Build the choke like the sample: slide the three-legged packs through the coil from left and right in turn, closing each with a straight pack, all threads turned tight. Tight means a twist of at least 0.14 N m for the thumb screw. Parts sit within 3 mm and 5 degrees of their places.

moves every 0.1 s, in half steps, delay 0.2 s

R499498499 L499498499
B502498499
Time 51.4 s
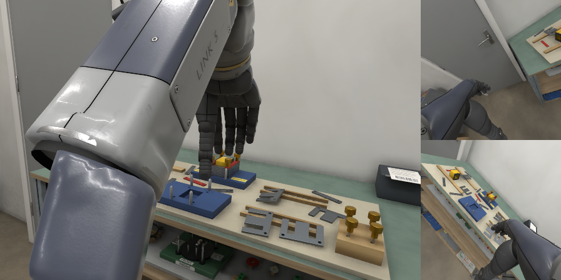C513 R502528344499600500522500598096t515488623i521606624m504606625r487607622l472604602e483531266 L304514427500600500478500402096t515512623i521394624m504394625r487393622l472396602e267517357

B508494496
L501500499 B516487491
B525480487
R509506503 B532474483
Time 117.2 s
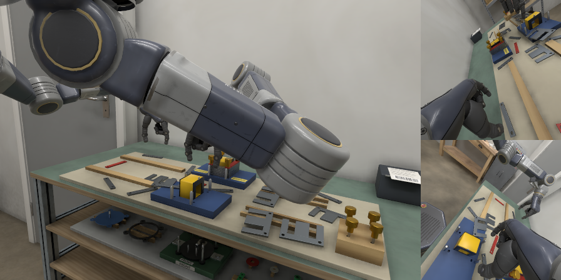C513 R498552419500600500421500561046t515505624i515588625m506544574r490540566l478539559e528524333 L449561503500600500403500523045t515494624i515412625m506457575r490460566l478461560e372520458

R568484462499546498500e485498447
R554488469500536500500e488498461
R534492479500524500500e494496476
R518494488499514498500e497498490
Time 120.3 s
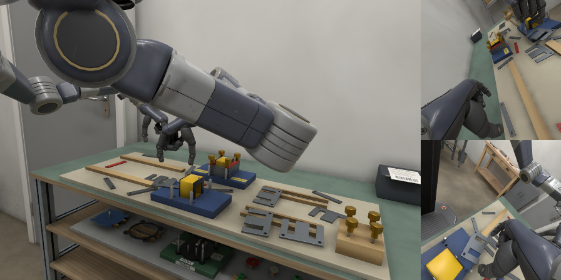C513 R477556430500600500402500520046t515505624i515588625m506544574r490540566l478539559e527522357 L449562503500600500403500523045t515494624i515412625m506457575r490460566l478461560e372520458

hold
R506496494500504500500
R517494489500510500500
R533492480500522500500
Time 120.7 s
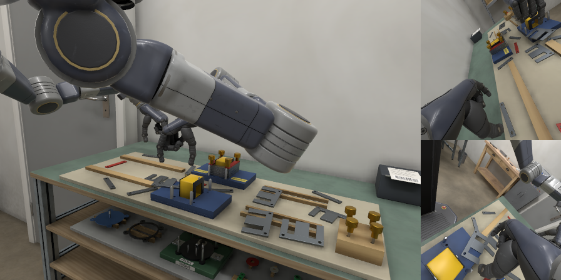C513 R478557430500600500402500520046t515505624i515588625m506544574r490540566l478539559e527522357 L449561503500600500403500523045t515494624i515412625m506457575r490460566l478461560e372520458

R548490472500532500500
R566486463502542499500e508504421
R577482457502550499500e504502410
R582482454500554500500e498502411
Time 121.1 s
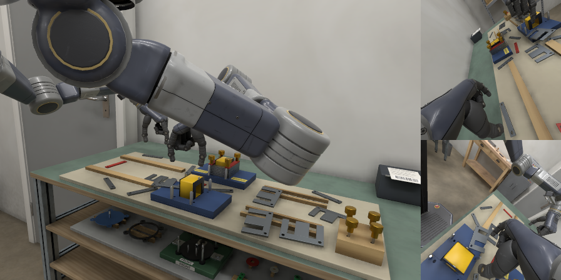C513 R487555425500600500408500539046t515505624i515588625m506544574r490540566l478539559e528524348 L449561503500600500403500523045t515494624i515412625m506457575r490460566l478461560e372520458

R582482454500554500500e492502416
R580482455500554500500e486502423
R579484456500552500500e484500432
R569486463499544498500
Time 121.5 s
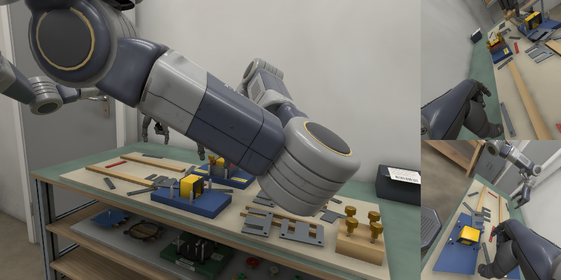C513 R505551415500600500432500573046t515505624i515588625m506544574r490540566l478539559e528524327 L449561503500600500403500523045t515494624i515412625m506457575r490460566l478461560e372520458

R555488471499536498500
R534490479500526500500
R518494488500514500500
R508496494499506498500
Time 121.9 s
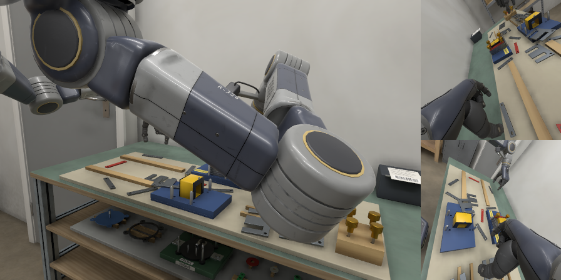C513 R520548407500600500459500591046t515505624i515588625m506544574r490540566l478539559e524525315 L449561503500600500403500523045t515494624i515412625m506457575r490460566l478461560e372520458

hold
hold
R497500499
hold
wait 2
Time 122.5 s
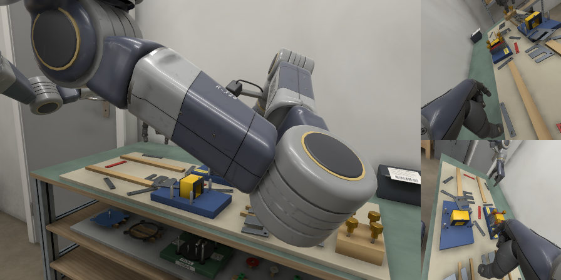C513 R522548406500600500463500593046t515505624i515588625m506544574r490540566l478539559e523525312 L449561503500600500403500523045t515494624i515412625m506457575r490460566l478461560e372520458

R496498500
hold
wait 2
R492500502500494500500
R481502508500488500500
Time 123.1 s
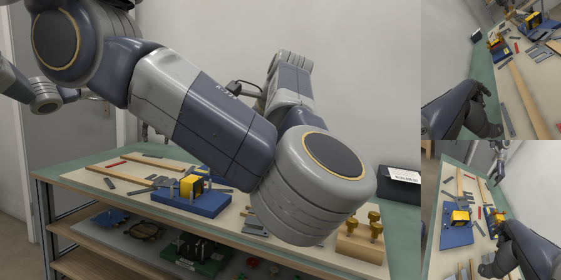C513 R521548407500600500462500593046t515505624i515588625m506544574r490540566l478539559e523525313 L449561503500600500403500523045t515494624i515412625m506457575r490460566l478461560e372520458

R466506516500480500500
R448510525500468500500e513498538
R432512534500458500500e517496554
R420514541500450500500e519496569
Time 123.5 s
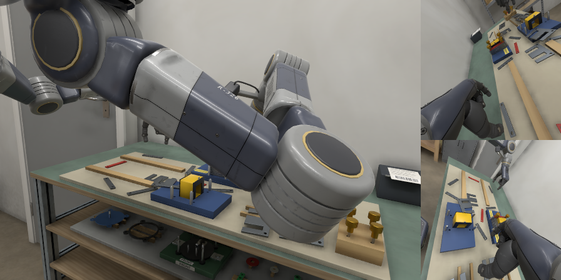C513 R517549409500600500454500589046t515505624i515588625m506544574r490540566l478539559e524525316 L449561503500600500403500523045t515494624i515412625m506457575r490460566l478461560e372520458

R414516543500446500500e516498582
R414516543500446500500e512498586
R413516542500446500500e507496594
R417514540500448500500e499494596
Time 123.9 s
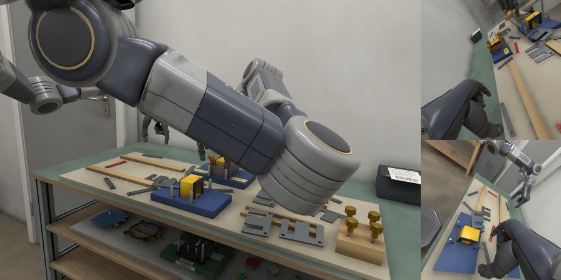C513 R501552418500600500425501566046t515505624i515588625m506544574r490540566l478539559e528524330 L449561503500600500403500523045t515494624i515412625m506457575r490460566l478461560e372520458

R428512536501454502500e493494585
R444510527501464502500
R461506516500476500500
R478502510502486499500
